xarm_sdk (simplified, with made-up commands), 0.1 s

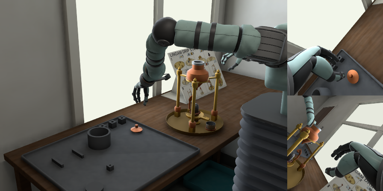R 440 -250 242, 34 61 -72, 47 55 69, 33, tips 13 17 104, 20 61 105, 5 62 105. L 570 237 149, -1 0 -100, -100 9 1, 32, tips 12 -17 104, 20 -61 105, 5 -62 105. Base. Camera -377 1195 698, 65 -67 -36, -72 -70 0
right.set_servo_cartesian([440.4, -249.8, 242.2, 136.0, -5.6, 145.2])
right.set_gripper_position(343)
right.move_thumb(12.6, 16.6, 104.4)
right.move_index(20.4, 61.4, 105.1)
right.move_middle(5.4, 62.1, 105.0)
left.set_servo_cartesian([570.0, 236.6, 149.4, 179.4, 0.1, -95.2])
left.set_gripper_position(338)
left.move_thumb(12.4, -17.0, 104.4)
left.move_index(19.7, -61.3, 105.4)
left.move_middle(5.3, -62.0, 105.1)
base.move(0.0, 0.0, 0.0)

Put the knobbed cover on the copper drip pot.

right.set_servo_cartesian([440.3, -249.6, 242.2, 136.0, -5.6, 145.2])
right.set_gripper_position(347)
right.move_thumb(12.8, 16.7, 104.4)
right.move_index(20.9, 61.7, 105.1)
left.set_servo_cartesian([575.4, 246.2, 106.9, 180.0, -0.3, -92.7])
left.set_gripper_position(335)
left.move_thumb(12.7, -17.3, 104.4)
left.move_index(19.7, -62.2, 105.4)
